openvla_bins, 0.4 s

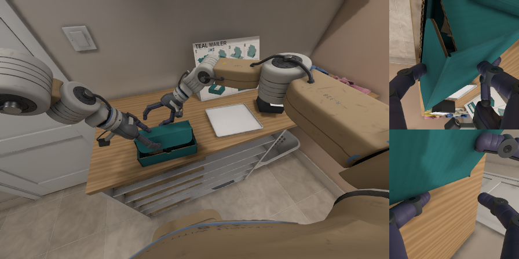R -170 -35 544, -73 59 34, -61 -35 -71, 60, tips 0 -39 146, 0 38 146. L -150 26 463, 39 33 86, -59 -63 51, 63, tips 0 37 146, 0 -42 147. Base. Camera 481, 0 -65 -76

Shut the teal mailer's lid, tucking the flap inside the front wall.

128 128 128 128 128 128 122 128 128 129 128 128 128 130 140 134 151 116 137 93 128 126 128 128 131 127 128 128 128
